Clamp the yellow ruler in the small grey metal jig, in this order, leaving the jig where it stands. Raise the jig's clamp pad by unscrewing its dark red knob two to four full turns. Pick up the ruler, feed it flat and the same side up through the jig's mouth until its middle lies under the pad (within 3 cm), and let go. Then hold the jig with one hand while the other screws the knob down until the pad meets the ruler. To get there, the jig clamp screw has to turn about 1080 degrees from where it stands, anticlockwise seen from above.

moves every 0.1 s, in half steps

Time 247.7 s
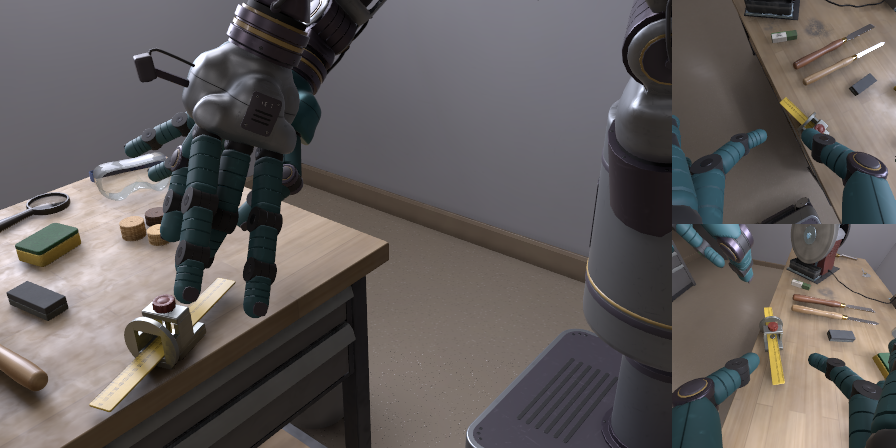C528 R452617489450557435417489554084t500443732i537664706m500555734r463664707e582503579 L451601433454587482463500593059t500545732i537336706m500458734r463336706e578455468

hold
hold
hold
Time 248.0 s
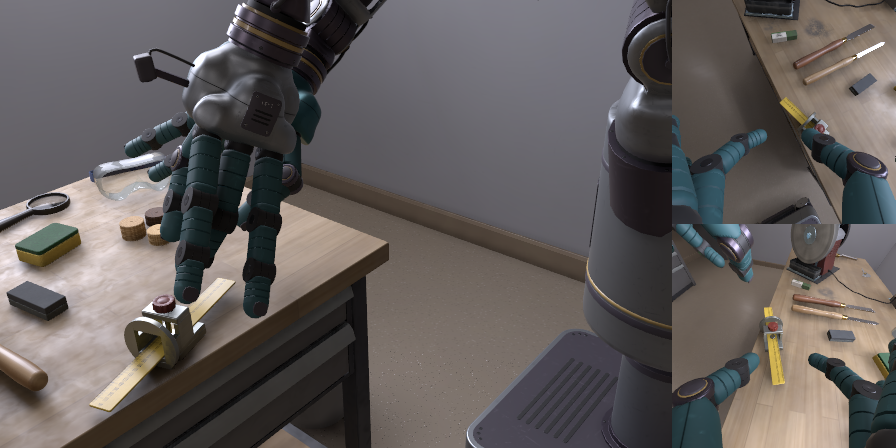C528 R452617489450557435417489554084t500443732i537664706m500555734r463663707e582503579 L451601433454587482463500593059t500545732i537336706m500458734r463336706e578455468

Rr500501500
done
